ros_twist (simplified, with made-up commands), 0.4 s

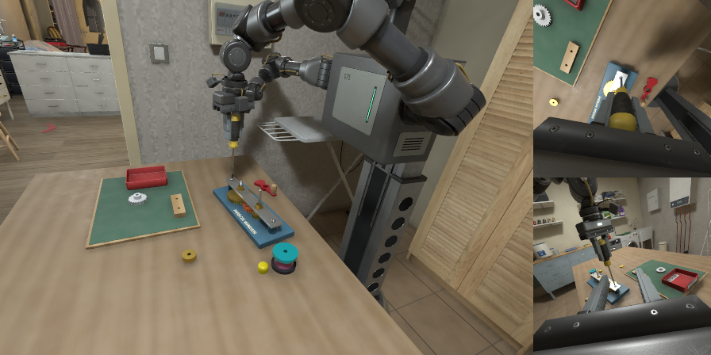R 477 -236 216, 45 89 -4, 89 -45 0, 46. L 510 -25 205, 0 0 -100, -92 -40 0, 29. Base. Camera 673 699 462, -32 -82 -47, -94 32 8

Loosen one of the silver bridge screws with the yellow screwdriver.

right_twist: {linear: {x: 0.000, y: 0.000, z: 0.000}, angular: {x: 0.00, y: 0.00, z: 0.00}}
right_gripper: {position: 0.046}
left_twist: {linear: {x: -0.001, y: 0.007, z: 0.001}, angular: {x: -0.02, y: 0.00, z: -1.99}}
left_gripper: {position: 0.000}
cmd_vel: {linear: {x: 0.000, y: 0.000}, angular: {z: 0.000}}
